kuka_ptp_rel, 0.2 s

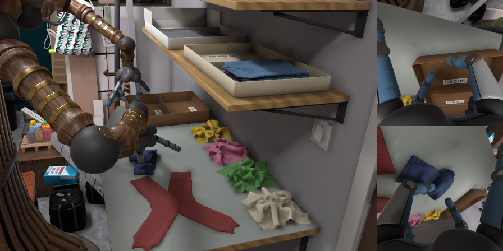R joints 56 66 -119 125 56 -47 -4, 488 -2 869, 10 57 -81, 15 80 58, 44, tips 0 -31 179, 146 0 157, 0 32 179, -146 0 158. L joints 84 94 -118 125 77 -65 -4, 470 460 924, 0 0 -100, -68 74 0, 50, tips 0 35 179, 146 0 158, 0 -35 179, -146 0 157. Torso joints 401. Camera 379 -1275 1552, 21 89 -41, 98 -22 3

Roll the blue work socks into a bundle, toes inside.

R: PTP_REL {A1 -6.36, A2 1.83, A3 3.36, A4 -0.11, A5 0.92, A6 -8.45, A7 5.16}
R: GRIP(43.7)
L: GRIP(49.9)
